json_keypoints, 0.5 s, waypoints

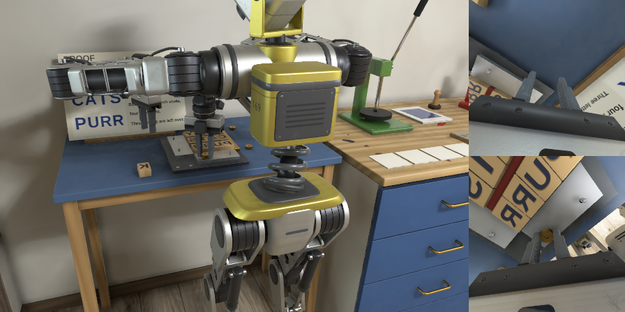R 230 131 39, 0 0 -100, -57 -82 0, 24. L 408 280 77, 0 0 -100, 91 42 0, 42. Base. Camera -779 378 490, 87 -29 -41, -32 -95 1
{"right": {"points": [229.9, 131.3, 159.5, 242.2, 149.0, 39.4, 217.3, 112.7, 39.6]}, "left": {"points": [408.1, 280.9, 197.4, 436.2, 293.3, 77.4, 380.2, 267.7, 77.4]}, "base": [0.0, 0.0, 0.000]}

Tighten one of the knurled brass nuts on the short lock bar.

{"right": {"points": [229.9, 131.4, 160.5, 244.1, 153.8, 40.4, 215.3, 108.0, 40.7]}, "left": {"points": [408.0, 280.8, 197.5, 436.1, 293.2, 77.5, 380.2, 267.6, 77.5]}, "base": [-0.1, 0.0, 0.000]}
